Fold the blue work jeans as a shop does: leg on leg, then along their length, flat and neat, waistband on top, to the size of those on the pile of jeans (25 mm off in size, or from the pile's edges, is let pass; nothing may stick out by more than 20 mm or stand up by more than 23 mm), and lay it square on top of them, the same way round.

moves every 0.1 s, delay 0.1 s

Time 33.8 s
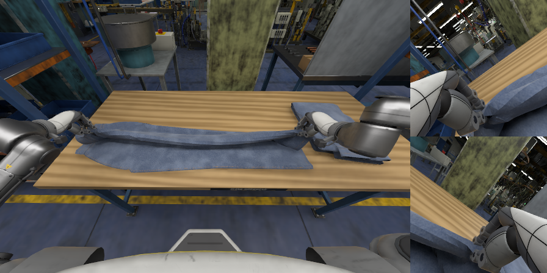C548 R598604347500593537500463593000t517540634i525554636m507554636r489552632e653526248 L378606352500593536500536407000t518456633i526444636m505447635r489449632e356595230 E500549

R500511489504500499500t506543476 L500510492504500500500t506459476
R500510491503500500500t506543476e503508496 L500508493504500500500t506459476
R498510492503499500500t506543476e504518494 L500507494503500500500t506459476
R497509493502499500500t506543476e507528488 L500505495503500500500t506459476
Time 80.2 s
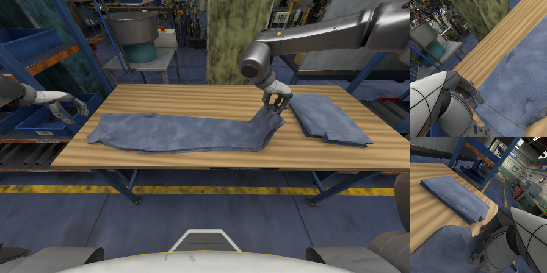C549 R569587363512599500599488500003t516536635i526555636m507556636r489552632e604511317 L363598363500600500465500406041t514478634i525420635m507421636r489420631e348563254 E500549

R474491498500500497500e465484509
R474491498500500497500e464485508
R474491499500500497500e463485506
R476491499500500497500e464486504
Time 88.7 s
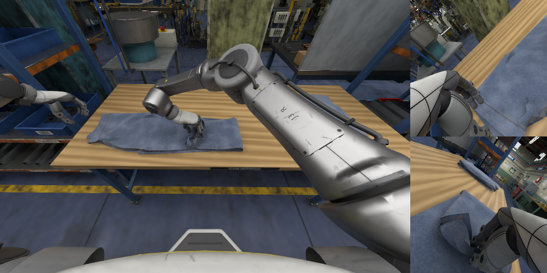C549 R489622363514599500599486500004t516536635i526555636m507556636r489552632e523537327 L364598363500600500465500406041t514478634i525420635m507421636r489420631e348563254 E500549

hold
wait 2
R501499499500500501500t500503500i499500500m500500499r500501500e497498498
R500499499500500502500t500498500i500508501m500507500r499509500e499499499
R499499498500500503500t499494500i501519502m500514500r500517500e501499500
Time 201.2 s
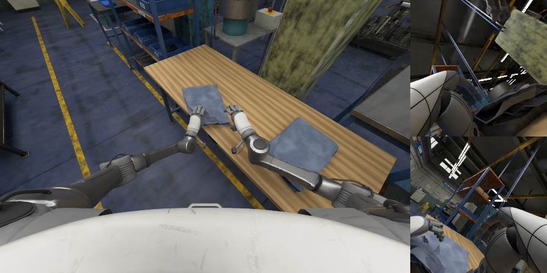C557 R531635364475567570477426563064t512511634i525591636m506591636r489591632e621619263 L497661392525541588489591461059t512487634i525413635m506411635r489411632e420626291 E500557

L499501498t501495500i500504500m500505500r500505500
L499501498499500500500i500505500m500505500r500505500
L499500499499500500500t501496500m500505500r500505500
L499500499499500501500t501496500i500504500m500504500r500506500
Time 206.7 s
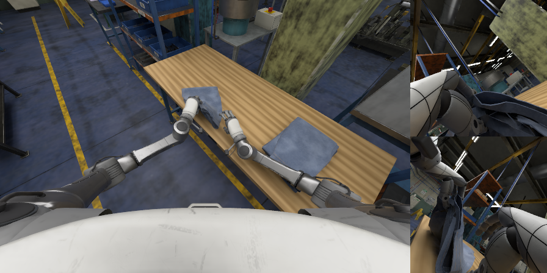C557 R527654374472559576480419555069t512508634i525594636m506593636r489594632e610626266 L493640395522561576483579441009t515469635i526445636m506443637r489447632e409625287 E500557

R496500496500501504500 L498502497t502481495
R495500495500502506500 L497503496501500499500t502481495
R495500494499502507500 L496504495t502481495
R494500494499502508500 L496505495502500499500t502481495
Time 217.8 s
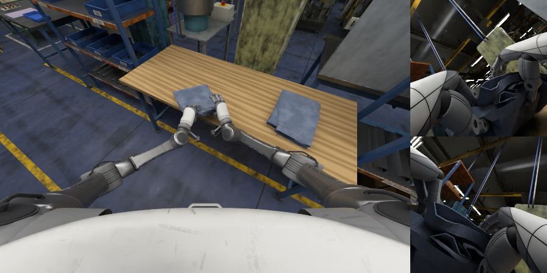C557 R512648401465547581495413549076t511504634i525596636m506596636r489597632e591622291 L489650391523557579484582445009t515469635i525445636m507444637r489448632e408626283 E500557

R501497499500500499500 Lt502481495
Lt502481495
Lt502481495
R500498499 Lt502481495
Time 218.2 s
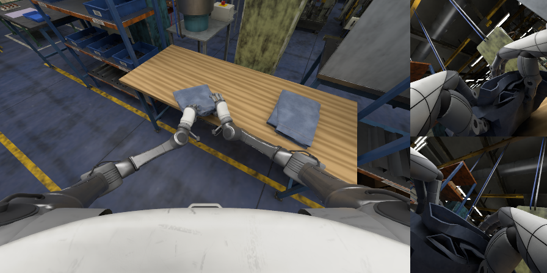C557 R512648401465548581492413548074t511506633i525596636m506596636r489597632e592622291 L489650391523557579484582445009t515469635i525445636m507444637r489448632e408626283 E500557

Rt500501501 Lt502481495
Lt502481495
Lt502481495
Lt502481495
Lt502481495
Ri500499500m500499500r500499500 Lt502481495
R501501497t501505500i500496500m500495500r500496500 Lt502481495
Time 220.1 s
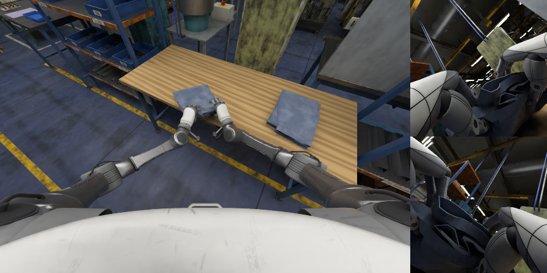C557 R513651400466550580487414549047t513514634i525579636m506576636r489578632e593622291 L489650391523557579484582445009t515469635i525445636m507444637r489448632e408626283 E500557

R500501497499499498500t501506500i500494500m500494500r500494500 Lt502481495
R500500497t501506500i500494500m500494500r500494500 Lt502481495
R500500498t501506500i500494500m500494500r500494500 Lt502481495
R500501498500500498500t501506500i500494500m500494500r500494500 Lt502481495
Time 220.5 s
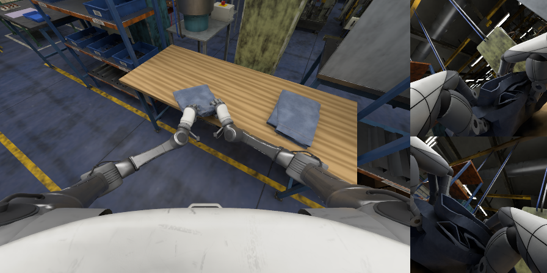C557 R513652399467552579485415550034t513519634i525571636m506568636r489570632e593622291 L489650391523557579484582445009t515469635i525445636m507444637r489448632e408626283 E500557

R500500498t501506500i500494500m500494500r500494500 Lt502481495
R500500497500499498500t501507500i500494500m500494500r500494500 Lt502481495
R501500497t501507500i500494500m500494500r500494500 Lt502481495
R501500498499499499500t501508500i500494500m500494500r500494500 Lt502481495
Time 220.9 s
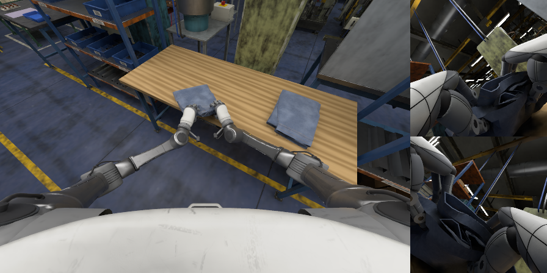C557 R513653399468553579482415550022t514524635i525564636m506561636r489563632e594622290 L489651391523557579484582445009t515469635i525445636m507444637r489448632e408626283 E500557

R500499499499500498500t501508499i500494499m500494499r500494500 Lt502481495
Rt502509499i500493499m500493499r500494500 Lt502481495
R500498499500500499500t501504499i500493499m500493499r500494500 Lt502481495
R500498499500499499500r500495499 Lt502481495
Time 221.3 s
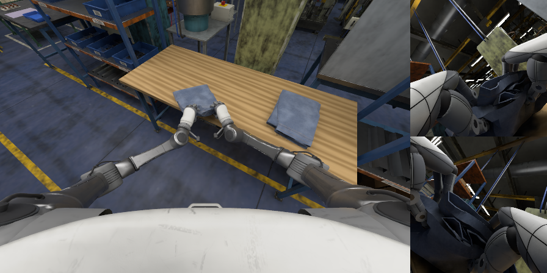C557 R513653399469554578481416551014t515527635i525558636m507556637r489556632e594622290 L489651391523557579484582445009t515469635i525445636m507444637r489448632e408626283 E500557

Rt501506499i499495499m500497498 Lt502481495
Rt502513499m500497498 Lt502481495
Rt502517497i498495498m499495497 Lt502481495
Rt502520496i498493497m499493497 Lt502481495
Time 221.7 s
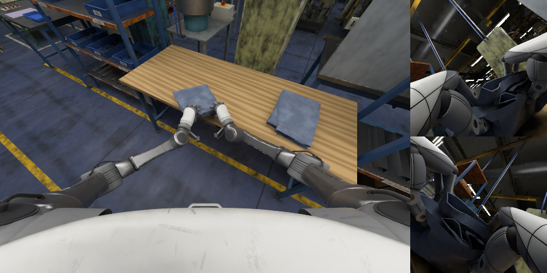C557 R513653399468554578480416550013t514526635i526555636m507555637r489552631e594621290 L489651391523557579484582445009t515469635i525445636m507444637r489448632e408626283 E500557

Rt502520496i498492497 Lt502481495
Rt502519496 Lt502481495
Rt502519496 Lt502481495
Rt502519495i498491497 Lt502481495
Rt502519495 Lt502481495
R501498499t502519495 Lt502481495
Rt502519495 Lt502481495
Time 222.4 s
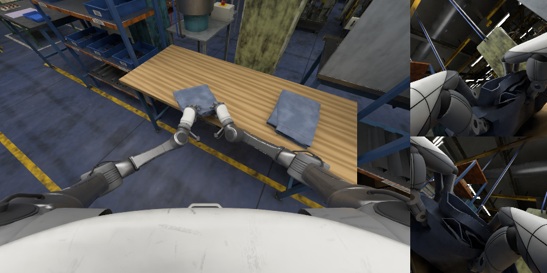C557 R513653399468554578479416550011t515528635i526555636m507555637r489552631e594621290 L489651391523557579484582445009t515469635i525445636m507444637r489448632e408626283 E500557

Rt502519495 Lt502481495
Rt502520495 Lt502481495
Rt502520495 Lt502481495
Rt502520495 Lt502481495
Rt502520495 Lt502481495
Rt502520495 Lt502481495
Rt502520495 Lt502481495
R500497499t502520495 L500498499t502481495
R500494499499500499500t502520495 L499495500499500500500t502481495
R500491500498500499500t502520495 L499491500498500499500t502481495
R499487501497500499500t502520495 L499488501498500499500t502481495
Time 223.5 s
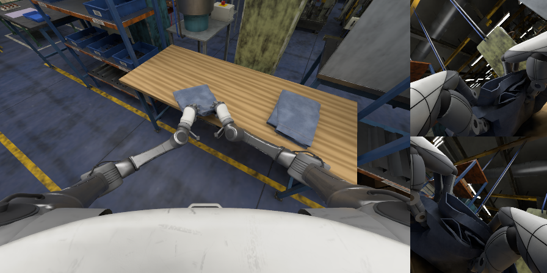C557 R513652399469556577479417551011t515528635i526554636m507555637r489552631e595621290 L489650391523558578485582444009t515469635i525445636m507444637r489448632e408626283 E500557

R499483503497500499500t502520495 L498485502498500498500t502481495
R499481503496500499500t502520495e493508493 L498482503497500498500t502481495
R499479503495501499500t502520495e489511491 L497480504496500497500t502481495
R499478502495501499500t502520495e489509493 L498480504496500497500t502481495
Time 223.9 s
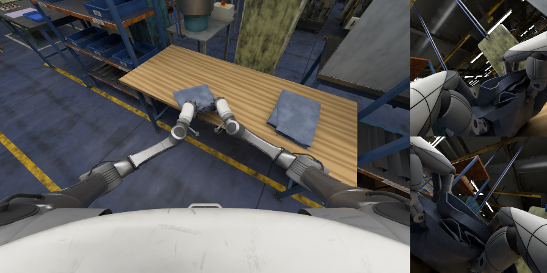C557 R513646400469560574478420556011t515528635i526554636m507555637r489552631e594623288 L489644392525560576487580441009t515469635i525445636m507444637r489448632e407626283 E500557

R499477503496500498500t502520495e494502501 L497480503496500498500t502481495
R499478504496500498500t502520495 L498480504496500498500t502481495
R499478505496500498500t502520495 L498481505496499498500t502481495
R498479506495500498500t502520495 L498481505495499498500t502481495
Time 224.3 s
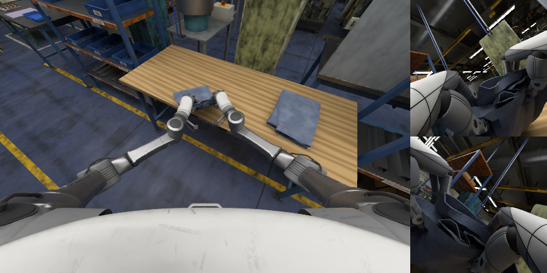C557 R512639402471565570476424561011t515528635i526554636m507555637r489552631e592624288 L488638394527564572490577436009t515469635i525445636m507444637r489448632e406624285 E500557

R499479506495501498500t502520495 L497480505495500498500t502481495
R498479505495501499500t502520495 L497480504496500498500t502481495e493486514
R498479504495500499500t502520495 L498480504496499498500t502481495e494485515
R498479505495500498500t502520495 L497480504495499498500t502481495e494485515
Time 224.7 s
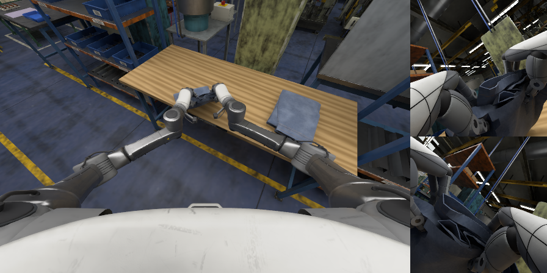C557 R511630405472571565475430567011t515528635i526554636m507555637r489552631e597615297 L487630397529568567493572431009t515469635i525445636m507444637r489448632e403620289 E500557

R499479505495500498500t502520495 L498480505495500498500t502481495e494485515
R498479505495500498500t502520495 L498481505496500498500t502481495e494485515
R498480505495500498500t502520495 L497481505496500498500t502481495
R498481505495500498500t502520495 L498482504496500498500t502481495
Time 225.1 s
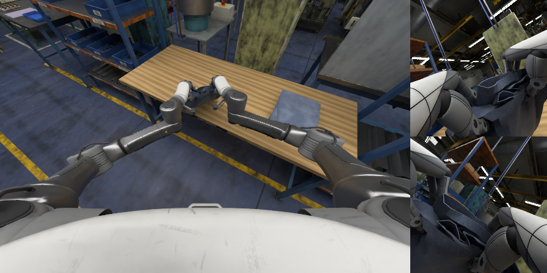C557 R511624407474575560473434571011t515528635i526554636m507555637r489552631e601604305 L486624399531571563495568427009t515469635i525445636m507444637r489448632e400614295 E500557

R499483503496500499500t502520495 L498485503497499498500t502481495
R500487501497500499500t502520495 L499488501498500499500t502481495
R500492500t502520495 L499492500t502481495
Rt502520495 L499495499499500500500t502481495
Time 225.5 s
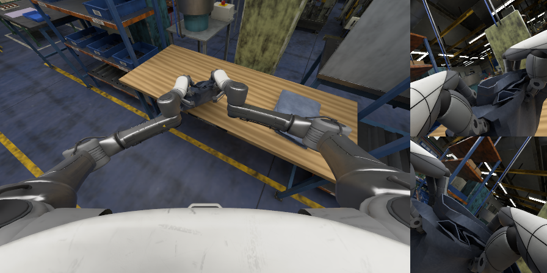C557 R510618409476580555472439575011t515528635i526554636m507555637r489552631e602596311 L486618401533573560497564423009t515469635i525445636m507444637r489448632e399610298 E500557

Rt502520495 Lt502481495
Rt502520495 Lt502481495
Rt502520495 Lt502481495
Rt502520495 Lt502481495
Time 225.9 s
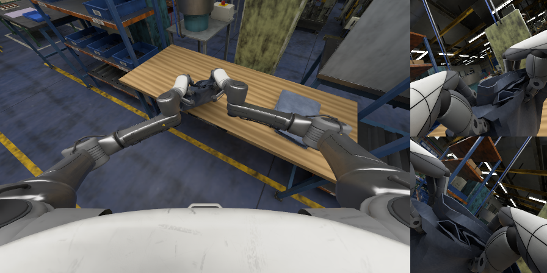C557 R510617409476580555472440575011t515528635i526554636m507555637r489552631e602595311 L485617401533574559498563423009t515469635i525445636m507444637r489448632e398609299 E500557

Rt502520495 Lt502481495
Rt502520495 Lt502481495
Rt502520495 Lt502481495
R501496499499500500500t502520495 L500496499t502481495
R500493501t502520495 L499493501499500500500t502481495
R499489503498500500500t502520495 L498489503498500499500t502481495
R498485505497500499500t502520495 L497486505497500498500t502481495
R497481507496500498500t502520495e498474516 L497482507497499498500t502481495
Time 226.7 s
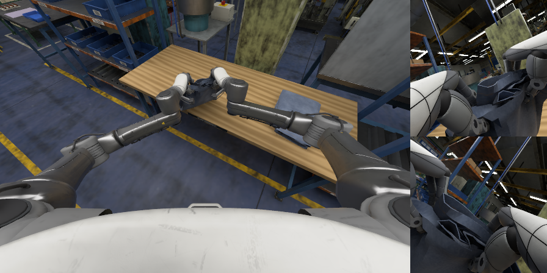C557 R510616410476580554472441576011t515528635i526554636m507555637r489552631e602593313 L485616402533574558498562422009t515469635i525445636m507444637r489448632e398607300 E500557

R497479508495500498500t502520495e497470518 L496479508496499498500t502481495
R497477509495500499500t502520495e495469518 L496478509495499498500t502481495e496477516
R497476509495500499500t502520495 L496477509495500498500t502481495e496476516
R497475510495500498500t502520495 L496476509495500497500t502481495e497477515
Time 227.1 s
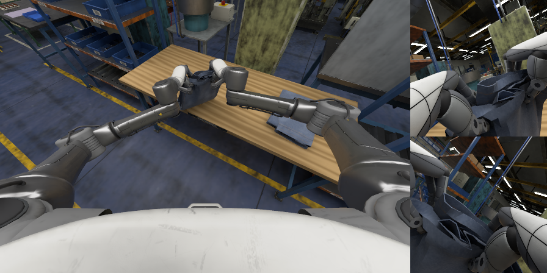C557 R509609414477584549471446579011t515528635i526554636m507555637r489552631e601582319 L484609406535576554501557418009t515469635i525445636m507444637r489448632e397601305 E500557

R497476509495500498500t502520495 L496476509495499497500t502481495e498479514
R497476509495500498500t502520495 L496476509495499498500t502480495e499478514
R497477509495500498500t502520495 L496477509495499498500t502481495e499478513
R497476510495500499500t502520495 L496477509495500498500t502480495e500478513
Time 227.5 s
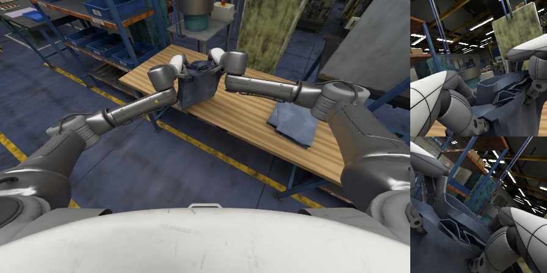C557 R507600418479588543470453583011t515528635i526554636m507555637r489552631e599570324 L482600410538579549504551414009t515469635i525445636m507444637r489448632e395592310 E500557

R496476509495500499500t502520495 L496477509495499498500t502480495m499507497e500478512
R496476510495501499500t502520495 L496476509496499498500t502480495e502479512
R497477510496501498500t502520495 L496477510496499498500t502480495e502480511
R497477510497500499500t502520495 L496477510497500498500t502480495i498509497e502480510
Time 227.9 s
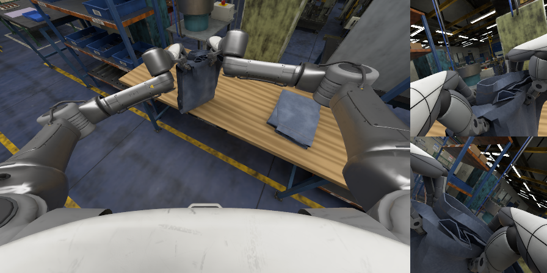C557 R506591423481591536469459586011t515528635i526554636m507555637r489552631e595559328 L481592415540581543506545411009t515469636i525445636m506444637r489448632e395583315 E500557

R497477510497500499500t502520495 L496477510497500498500t502480495e503480510
R497477510497500499500t502520495 L496477510497499499500t503480495e504480510
R496478510497500499500t502520495 L496478510497499499500t503480495e505481510
R496477510497500499500t502520495 L496477510497499498500t503480495e505482509
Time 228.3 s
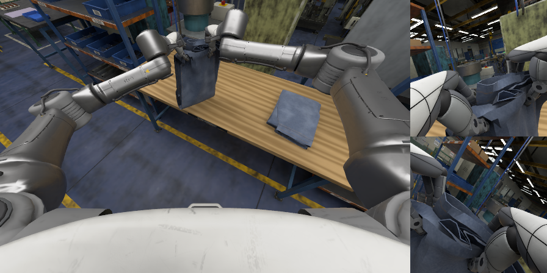C557 R504583428483593532468464588011t515528635i526554636m507555637r489552631e590550331 L480584420542582539508540409009t515469636i525445636m506444637r489448632e395575319 E500557

R497477510497500499500t502520495 L496477510497499498500t503480495e505480509
R497477509497500499500t502520495 L496477509497499499500t503480495
R498476508497501499500t502520495 L497477508497500499500t503480495
R498476506497501499500t502520495 L497476506498500499500t503480495
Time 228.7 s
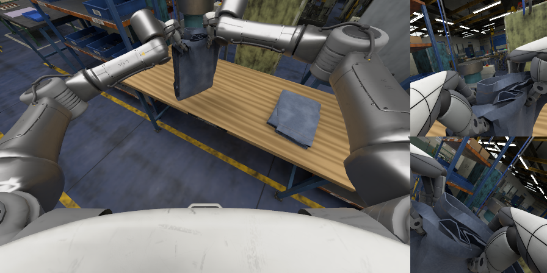C557 R503575432484595527468469589010t515528635i526554636m507555637r489552631e584541333 L478575424543583536510535407009t515469636i525445636m506444637r489448632e397567322 E500557

R499475505498500499500t502520495 L497475505498500499500t503480495
R499476503498500499500t502520495 L498475503t503480495
R499478502t502520495 L499478502499500499500t503480495
R500482501t502520495 L499482501t503480495
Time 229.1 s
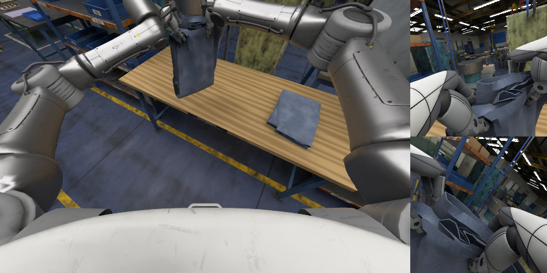C557 R502566435485596524468473591010t515528635i526554636m507555637r489552631e578535334 L477566427545583533510532406009t515469636i525445636m506444637r489448632e398560324 E500557

R500486500499500500500t502520495 L499486501499500500500t503480495
R501491499t502520495 L500491499t503480495
Rt502520495 L501495498t503480495
Rt502520495 Lt503480495i498510497
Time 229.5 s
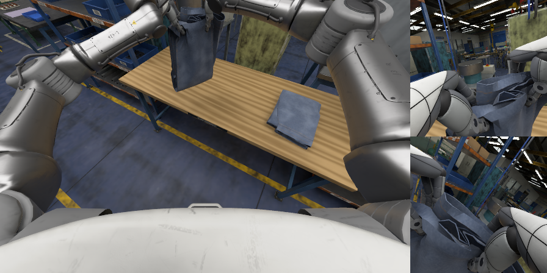C557 R501561436485596522468474591010t515528635i526554636m507555637r489552631e575531334 L476561428545583532510531405009t515469636i525445636m506444637r489448632e399556325 E500557

Rt502520495 L501497498t503480495
Rt502520495 Lt503480495
Rt502520495 Lt503479495
Rt502520495 Lt503479495
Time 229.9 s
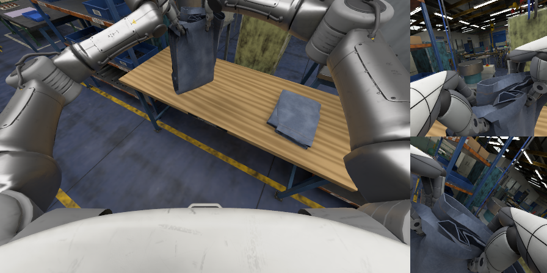C557 R501561436485596522468474591010t515528635i526554636m507555637r489552631e575531334 L477561428545583532510531405009t515469636i525445636m506444637r489448632e399556325 E500557

R502498497t502520495 L501497497t503479495m500507497
Rt502520495 Lt503479494
Rt502520495 L501497497t503479494m500508496
R501497497t502520495 Lt503479494i498510496
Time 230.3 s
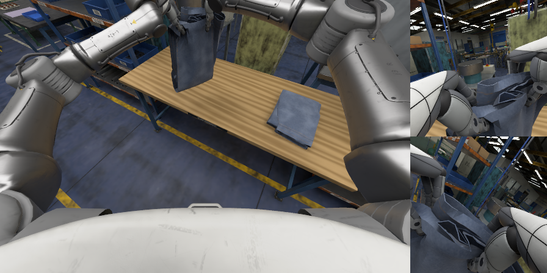C557 R501561436485596522468474591010t515528635i526554636m507555637r489552631e576531334 L477561428545583532510531405008t515469636i525445636m507444637r489448632e399556325 E500557

Rt502520495 Lt503479494
Rt502520495 Lt503479494
Rt502520495 Lt503478494
Rt502520495 Lt503478494
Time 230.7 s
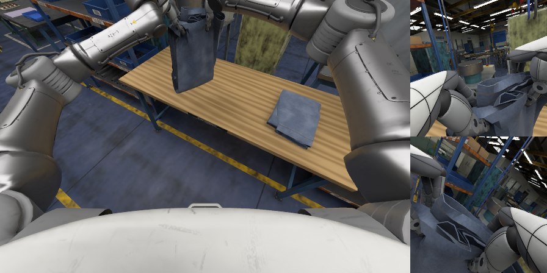C557 R501561436485596522468474591010t515528635i526554636m507555637r489552631e576531334 L477561428545583532510531405008t515470636i526447635m508445637r489448632e399556325 E500557

Rt502520495 Lt503478494
Rt502520495 Lt503478494
Rt502520495 Lt503478494
Rt502520495 Lt503478494
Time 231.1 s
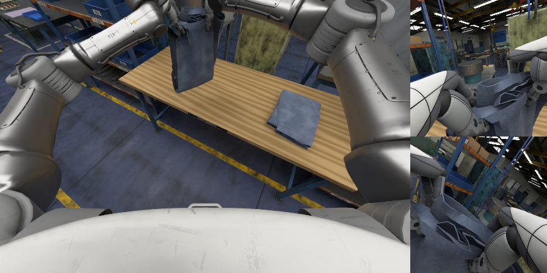C557 R501561436485596522468474591010t515528635i526554636m507555637r489552631e576531334 L477561428545583532510531405008t515470636i526447635m508445637r489448632e399556325 E500557

Rt502520495 Lt503478494
Rt502520495 Lt503478494
Rt502520495 Lt503478494
Rt502520495 Lt503477494
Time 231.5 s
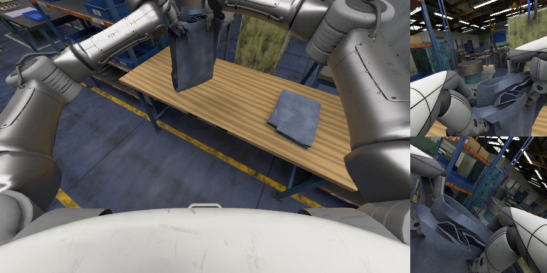C557 R501561436485596522468474591010t515528635i526554636m507555637r489552631e576531334 L477561428545583532510531405008t515470636i526447635m508445637r489448632e399556325 E500557

Rt502520495 Lt503477494
Rt502520495 Lt503478494
Rt502520495 Lt503478494
Rt502520495 Lt503478494
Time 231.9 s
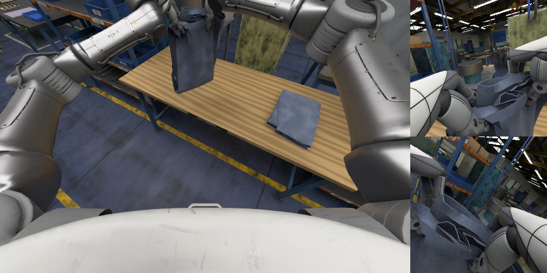C557 R501561436485596522468474591010t515528635i526554636m507555637r489552631e576531334 L477561428545583532510531405008t515470636i526447635m508445637r489448632e399556325 E500557

Rt502520495 Lt503478494
Rt502520495 Lt503478494
Rt502520495 Lt503478494
Rt502520495 Lt503478494
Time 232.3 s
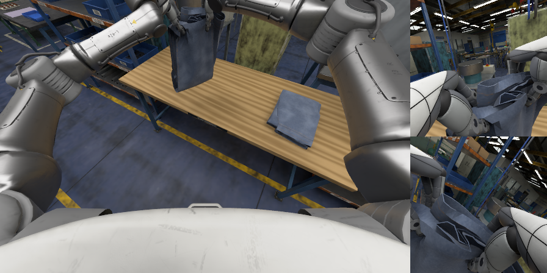C557 R501561436485596522468474591010t515528635i526554636m507555637r489552631e576531334 L477561428545583532510531405008t515470636i526447635m508445637r489448632e399556325 E500557

Rt502520495 Lt503478494
Rt502520495 Lt503478494
Rt502520495 Lt503477494
Rt502520495 Lt503477494
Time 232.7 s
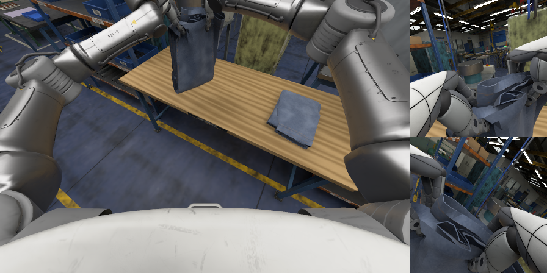C557 R501561436485596522468474591010t515528635i526554636m507555637r489552631e576531334 L477561428545583532510531405008t515470636i526447635m508445637r489448632e399556325 E500557

Rt502520495 Lt503478494
Rt502520495 Lt503478494
Rt502520495 Lt503478494
Rt502520495 Lt503478494
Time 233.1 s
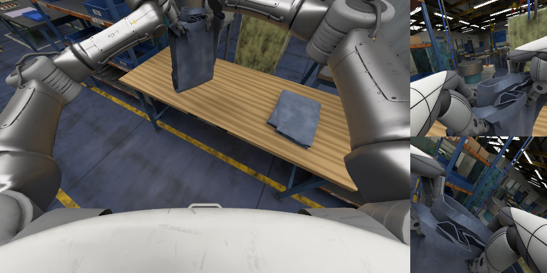C557 R501561436485596522468474591010t515528635i526554636m507555637r489552631e576531334 L477561428545583532510531405008t515470636i526447635m508445637r489448632e399556325 E500557

Rt502520495 Lt503478494
Rt502520495 Lt503478494
Rt502520495 Lt503478494 B502500496
Rt502520495 Lt503478494 B507499487
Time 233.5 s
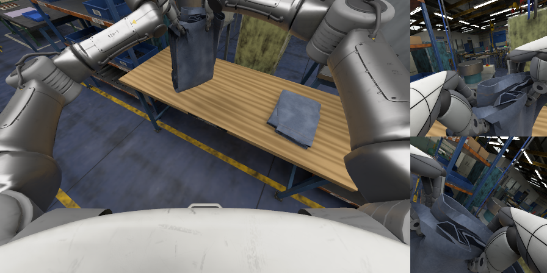C557 R501561436485596522468474591010t515528635i526554636m507555637r489552631e576531334 L477561428545583532510531405008t515470636i526447635m508445637r489448632e399556325 E500557

Rt502520495 Lt503478494 B514499475
Rt502520495 Lt503477494 B520498463
Rt502520495 L504500501t503477494 B526497452
Rt502520495 Lt503478494 B532496442
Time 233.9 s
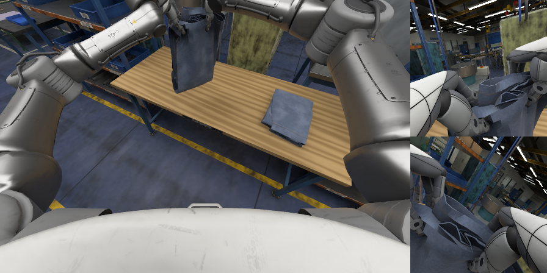C557 R502560437486596523468474591011t515528635i526554636m507555637r489552631e576532335 L477561429545583532510531405008t515470636i526447635m508445637r489448632e400556326 E500557

R503498497500500500500t502520495 Lt503478494 B536495433
R503497497t502520495 Lt503478494 B539494426
Rt502520495 Lt503477494 B542494421
Rt502520495 Lt503477494 B544494419
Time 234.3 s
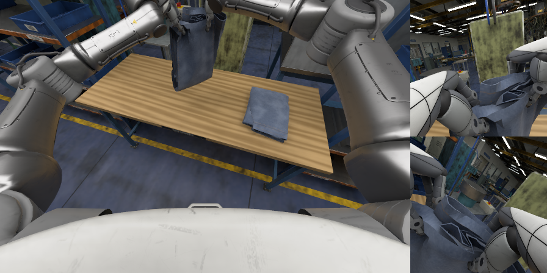C557 R502561436486596522468474591010t515528635i526554636m507555637r489552631e576531334 L477561428545583532510531405008t515470636i526447635m508445637r489448632e400556325 E500557

Rt502520495 Lt503477494 B544493418
R501498497t502520495 Lt503478494 B543493419
Rt502520495 Lt503478494 B542494422
Rt502520495 Lt503477494 B539495427
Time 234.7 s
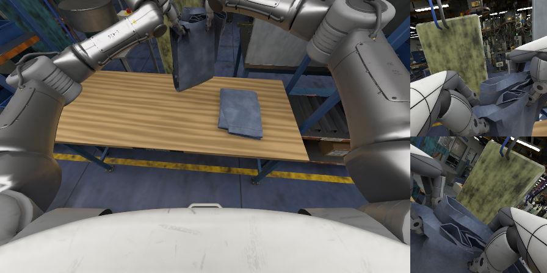C557 R502561436486596522467474591010t515528635i526554636m507555637r489552631e580531334 L477561428545583532510530405008t515470636i526447635m508445637r489448632e403556330 E500557

Rt502520495 Lt503477494 B535495434
Rt502520495 Lt503477494 B531496442
Rt502520495 Lt503478494 B526497452
Rt502520495 Lt503478494 B520498463
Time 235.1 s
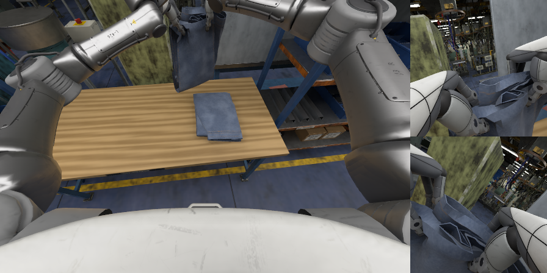C557 R501561436485596522467474591010t515528635i526554636m507555637r489552631e576531333 L477561428545584532510531405008t515470636i526447635m508445637r489448632e398556324 E500557

Rt502520495 Lt503477494 B513498476
Rt502520495 Lt503477494 B506499488
Rt502520495 Lt503477494
Rt502520495 Lt503478494
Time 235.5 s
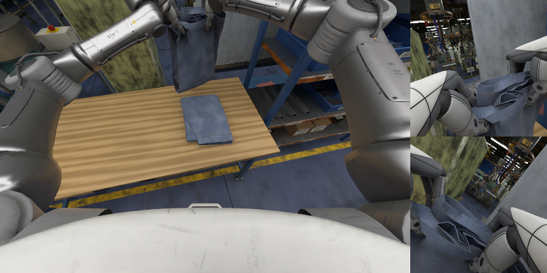C557 R501561436485596522467474591010t515528635i526554636m507555637r489552631e576531333 L477561427545584532510530405008t515470636i526447635m508445637r489448632e398556324 E500557

Rt502520495 Lt503478494
Rt502520495 Lt503477494
Rt502520495 Lt503477494
Rt502520495 Lt503477494
